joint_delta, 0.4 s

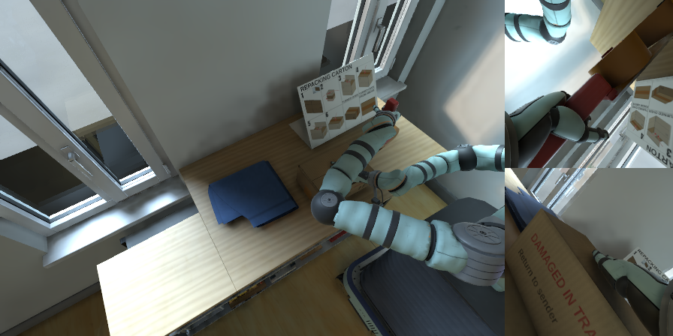R joints 53 2 -69 88 19 -89 97, 443 164 74, 31 11 -94, 89 32 33, 25, tips 46 87 62, 22 120 82, 3 129 85. L joints 70 55 -58 114 68 -30 -62, 534 7 323, 90 -38 -20, 43 88 22, 0, tips 20 -20 107, 16 -29 70, 3 -26 67. Torso joints 279. Base. Camera 119 683 983, 52 -20 -83, -46 -89 -7

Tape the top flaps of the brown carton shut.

R500496506485527500489485t500500500i500491509m499477518 L481524509505513555469500t496497500i500502496m500499493 B500500500
